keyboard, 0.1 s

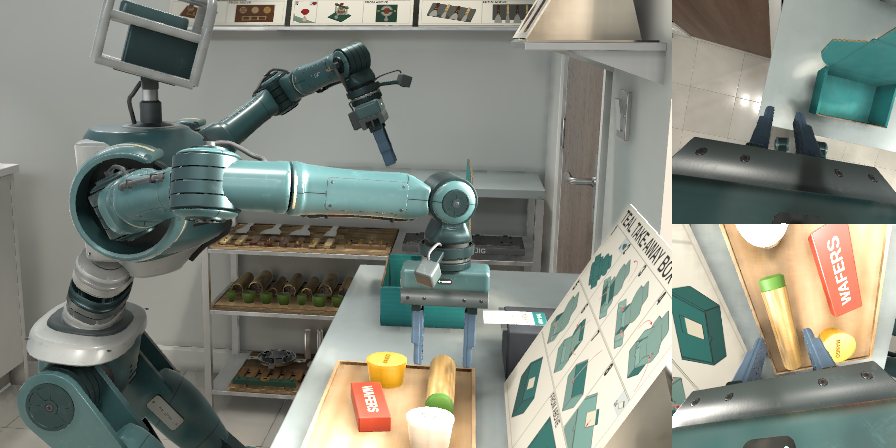R 141 407 1080, 0 100 0, -99 0 16, 52. L 109 238 1742, 37 93 -5, -13 -1 -99, 28. Base. Camera 476, 0 21 98, 100 0 0

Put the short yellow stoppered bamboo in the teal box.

R> f11 x2
